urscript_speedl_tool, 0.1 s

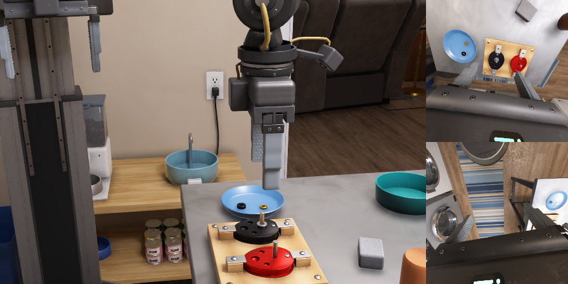R -236 149 741, 0 100 -1, 95 0 31, 110. L 63 252 604, 0 100 -1, 7 -1 -100, 82. Camera 372, 0 34 94, 100 1 0

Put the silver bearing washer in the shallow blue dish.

speedl(in_tool([0.000, 0.000, 0.000, 0.00, 0.00, 0.00]), a=5) # right
rq_move(0) # right
speedl(in_tool([0.000, -0.013, 0.133, 0.09, 0.03, 0.00]), a=5) # left
rq_move(158) # left
